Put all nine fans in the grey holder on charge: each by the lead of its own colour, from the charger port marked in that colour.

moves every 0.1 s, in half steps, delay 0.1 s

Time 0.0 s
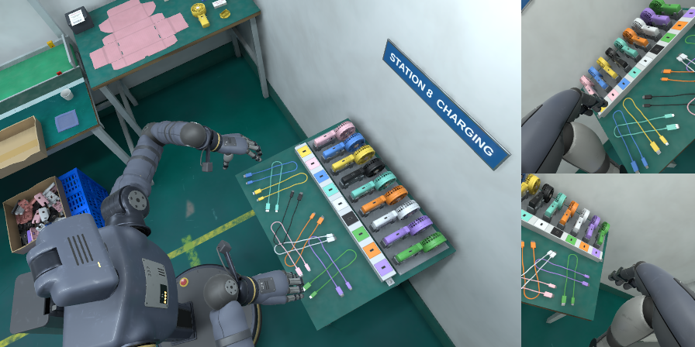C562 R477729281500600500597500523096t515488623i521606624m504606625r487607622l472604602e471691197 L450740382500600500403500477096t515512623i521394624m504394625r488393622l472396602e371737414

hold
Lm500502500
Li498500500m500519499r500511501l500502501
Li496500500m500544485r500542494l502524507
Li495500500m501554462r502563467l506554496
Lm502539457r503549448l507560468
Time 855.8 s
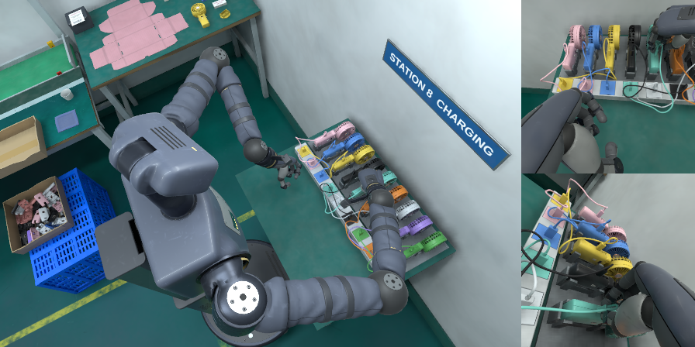C562 R554784374512598515489486598000t511539623i516556625m507543567r490541560l479540554e541705273 L490763372514586451442467425018t517476606i517430607m506456574r490460566l479461560e436688445

R498484499m500500502r500500502l500500502 L479498524506494511500e494480504
R501478498t500497500i499502500m500500502r500500502 L478504526506494511500
R500472500m500500502r500500502 L480506526506494511500
R499464497t500501500i500499500m499500502r500500502l501500501 L481506525505496509500
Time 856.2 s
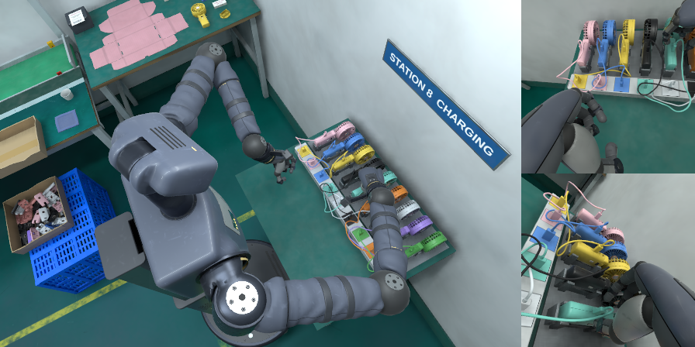C562 R554781374512598515489486598013t515527625i515567625m507543571r490541564l478540558e541703272 L486763377510589455449466421018t517476606i517430607m506456574r490460566l479461560e434685445

R498456490m499500502 L483504521503496508500
R496446474 L488500512
R493444456m500501501r500499501e511452448
R489452433504498500500m500501501
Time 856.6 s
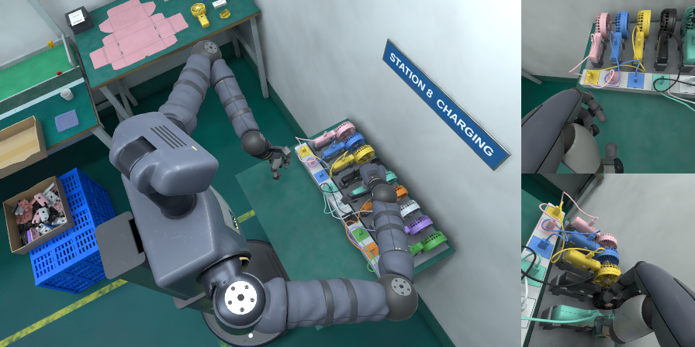C562 R554771371512598515489486598012t515528625i515567626m506543573r490541565l479540559e544697268 L482764382506590458454465419018t517476606i517430607m506456574r490460566l479461560e430683446

R485462416509496499500
R484476404510496502500
R483484402512496503500
R481490401513496501500
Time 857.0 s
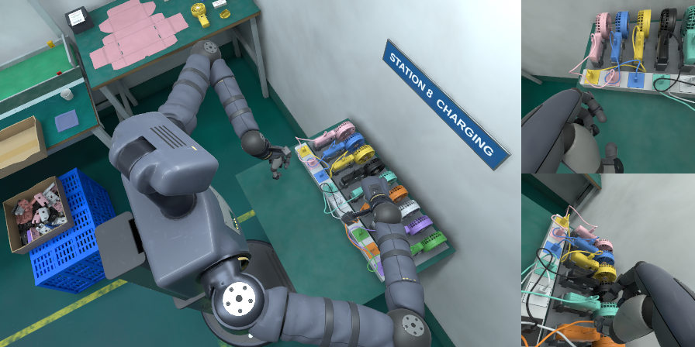C562 R551763354512597521487481597012t515528625i515566626m506544574r490540566l479540559e543690248 L482764381506590458454465419018t517476606i517430607m506456574r490460566l479461560e430683446

R481494401513494501500
R483498402513494501500
R483500402513496501500
R483502402513494501500
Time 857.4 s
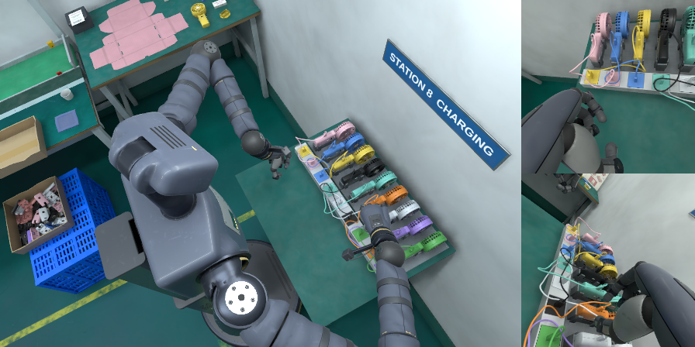C562 R547761333510595531484471594012t515528625i515566626m506544574r490540566l479540559e533692224 L482763382506590458454465419018t517476606i517430607m506456574r490460566l479461560e430683446

R483502400513494501500
R483502400511494500500
R482500404511494500500
R485498407511496500500
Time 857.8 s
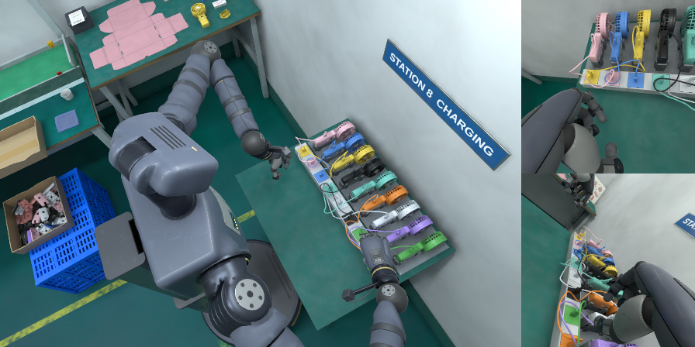C562 R543761311509591540480463591012t515528625i515566626m506544574r490540566l479540559e517694205 L482763381506590458454465419018t517476606i517430607m506456574r490460566l479461560e430683446

R487496412509496499500
R487492423509496499500
R489490437
R494494463
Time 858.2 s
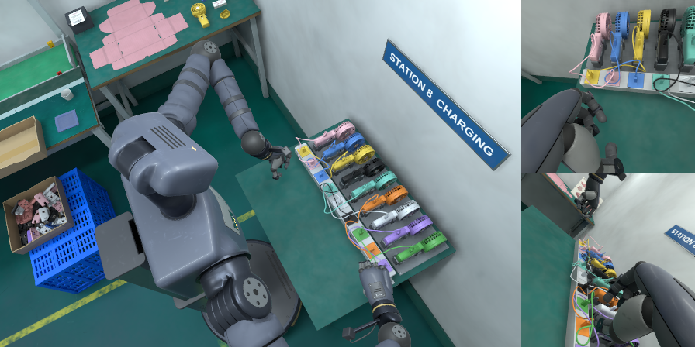C562 R540759292508588547478456587012t515528625i515566626m506544574r490540566l479540559e506685195 L482763381506590458454465419018t517476606i517430607m506456574r490460566l479461560e430683446

hold
hold
hold
R500502500502500501500
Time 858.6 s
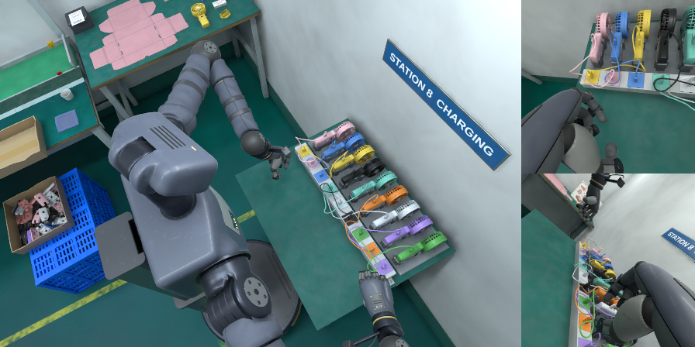C562 R539759287508588547477455587012t515528625i515566626m506544574r490540566l479540559e504682193 L482763381506590458454465419018t517476606i517430607m506456574r490460566l479461560e430683446

hold
hold
hold
hold
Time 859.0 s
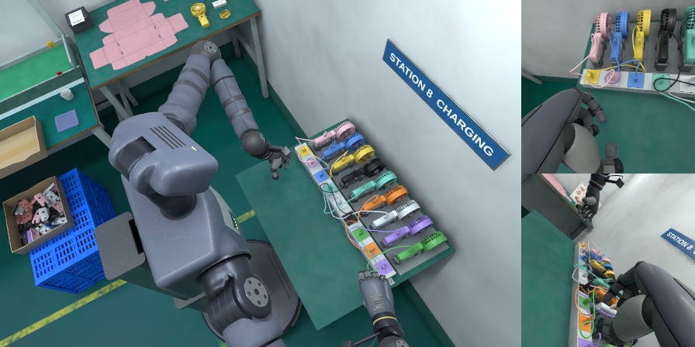C562 R539759287507587548478455586012t515528625i515566626m506544574r490540566l479540559e504682194 L482763381506590458454465419018t517476606i517430607m506456574r490460566l479461560e430683446

hold
hold
hold
hold
